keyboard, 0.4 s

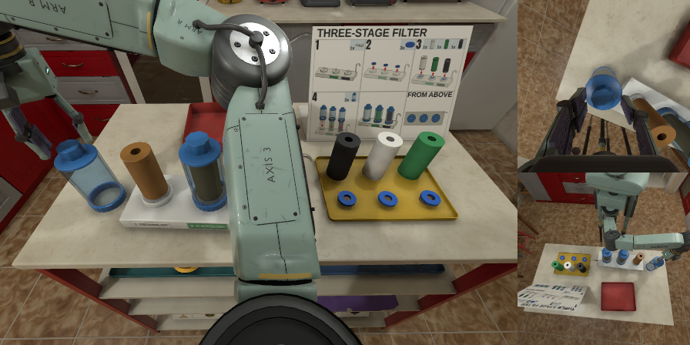R -360 287 340, 0 100 0, 89 0 45, 56. Base. Head 13 48. Camera 472, 0 74 67, 100 0 0

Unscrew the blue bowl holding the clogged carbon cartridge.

> d48 r35 s4 e10
